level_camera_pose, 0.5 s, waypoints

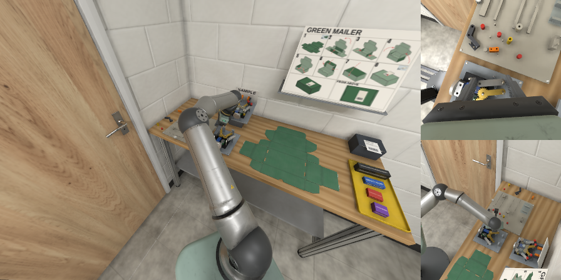R 38 551 677, -38 92 2, 6 0 100, 65. Base. Head -21 44. Camera 627, 0 69 72, 100 0 0
R509638419462592502506500600065 B500500500 E500500

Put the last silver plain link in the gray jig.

R509639419462593502506500600055 E501500
